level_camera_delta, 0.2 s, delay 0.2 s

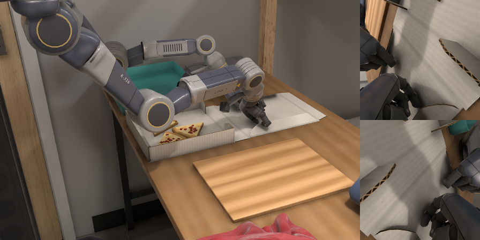R 229 613 1133, 55 83 -2, -34 25 91, 15, tips 16 24 106, 18 64 105, 7 43 66, -10 40 58, -21 40 53. L 171 615 1290, 40 84 38, -35 -24 90, 13, tips 16 -25 106, 18 -62 104, 6 -44 66, -10 -40 59, -21 -40 53. Base. Camera 621, -2 46 89, 100 5 0

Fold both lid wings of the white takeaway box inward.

R496507505512500506497t501505499i500500502m500500502r499502501l500501500 L502508491488501496495t502494499i500500502m500500500r500498500l500499500 B500500500
